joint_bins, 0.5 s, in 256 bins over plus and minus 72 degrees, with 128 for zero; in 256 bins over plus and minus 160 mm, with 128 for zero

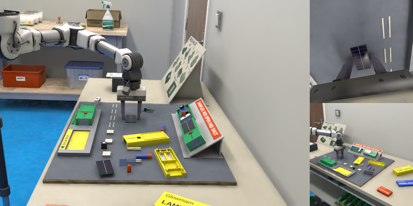R joints -65 90 99 113 94 82 41, 688 68 845, 0 0 -100, -100 -1 0, 50. Torso joints 648. Base. Camera 695 -1172 1346, 6 94 -33, 100 -5 5

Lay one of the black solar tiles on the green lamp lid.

128 129 127 129 127 129 128 123 128 128 128 128
